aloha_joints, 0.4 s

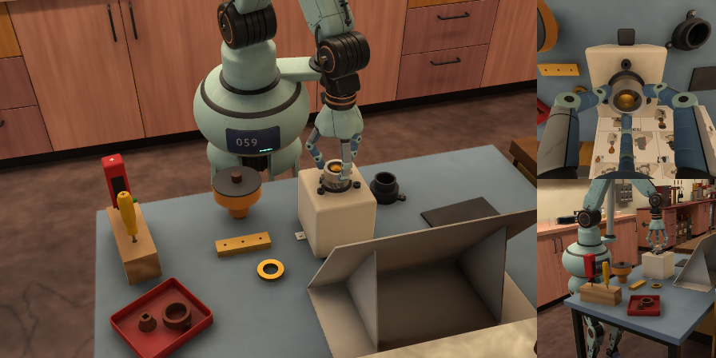R joints -24 16 114 -6 42 -42, 381 174 186, 0 -1 -100, 34 94 0, 50, tips 0 -31 147, 29 17 146, -29 17 147. Torso joints 261. Base. Camera 1325 11 886, -79 2 -61, 4 100 -3
[-0.422, 0.284, 1.995, -0.104, 0.726, -0.730, 0.35, 0.000, -0.031, 0.147, 0.029, 0.017, 0.146, -0.029, 0.017, 0.147, 0.261, 0.000, 0.000, 0.000]

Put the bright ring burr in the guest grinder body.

[-0.418, 0.287, 1.999, -0.098, 0.718, -0.736, 0.25, 0.000, -0.017, 0.142, 0.011, 0.007, 0.139, -0.011, 0.007, 0.140, 0.261, 0.000, 0.000, 0.000]
